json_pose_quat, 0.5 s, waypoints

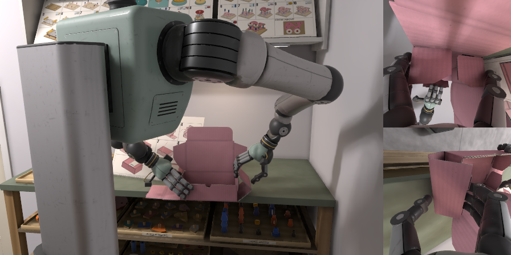R 564 -44 77, -16 49 -86, -56 67 49, 58, tips 0 -39 145, 23 37 146, 0 37 147, -23 37 147. L 428 147 41, 54 -54 -65, 71 71 0, 126, tips 0 84 141, 23 -71 147, 0 -76 146, -23 -73 146. Base. Camera -431 -592 508, 76 62 -21, 63 -78 -2
{"right": {"position": [0.564, -0.044, 0.077], "rotation": [0.003, -0.309, 0.912, 0.269], "gripper": 0.058, "thumb": [0.000, -0.039, 0.145], "index": [0.023, 0.037, 0.146], "middle": [0.000, 0.037, 0.147], "ring": [-0.023, 0.037, 0.147]}, "left": {"position": [0.428, 0.147, 0.041], "rotation": [0.388, 0.347, 0.838, -0.164], "gripper": 0.126, "thumb": [0.000, 0.084, 0.141], "index": [0.023, -0.071, 0.147], "middle": [0.000, -0.076, 0.146], "ring": [-0.023, -0.073, 0.146]}, "base": [0.000, 0.000, 0.000]}

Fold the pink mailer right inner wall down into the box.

{"right": {"position": [0.548, -0.027, 0.127], "rotation": [0.046, -0.291, 0.951, 0.091], "gripper": 0.062, "thumb": [0.000, -0.041, 0.145], "index": [0.023, 0.039, 0.146], "middle": [0.000, 0.039, 0.147], "ring": [-0.023, 0.039, 0.147]}, "left": {"position": [0.428, 0.148, 0.040], "rotation": [0.391, 0.344, 0.838, -0.165], "thumb": [0.000, 0.079, 0.143], "index": [0.023, -0.070, 0.147], "middle": [0.000, -0.075, 0.146], "ring": [-0.023, -0.070, 0.147]}}
